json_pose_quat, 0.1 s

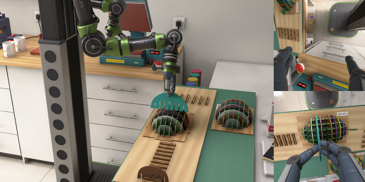R 462 -125 196, 0 7 -100, 0 100 7, 0, tips 0 -7 145, 12 8 147, -12 8 147. L 110 222 260, 31 0 -95, -95 0 -31, 126, tips 0 75 145, 12 -74 147, -12 -74 147. Base. Camera 768 -1591 859, -27 87 -40, 96 29 -2
{"right": {"position": [0.462, -0.125, 0.196], "rotation": [0.000, -0.002, -0.999, -0.034], "gripper": 0.000, "thumb": [0.000, -0.007, 0.145], "index": [0.012, 0.008, 0.147], "middle": [-0.012, 0.008, 0.147]}, "left": {"position": [0.110, 0.222, 0.260], "rotation": [0.110, -0.699, 0.698, -0.110], "gripper": 0.126, "thumb": [0.000, 0.075, 0.145], "index": [0.012, -0.074, 0.147], "middle": [-0.012, -0.074, 0.147]}, "base": [0.000, 0.000, 0.000]}

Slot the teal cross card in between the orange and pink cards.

{"right": {"position": [0.459, -0.084, 0.195], "rotation": [-0.001, -0.002, -0.999, -0.040], "thumb": [0.000, 0.012, 0.136], "index": [0.012, -0.007, 0.140], "middle": [-0.012, -0.007, 0.139]}, "left": {"rotation": [0.110, -0.699, 0.698, -0.111]}}
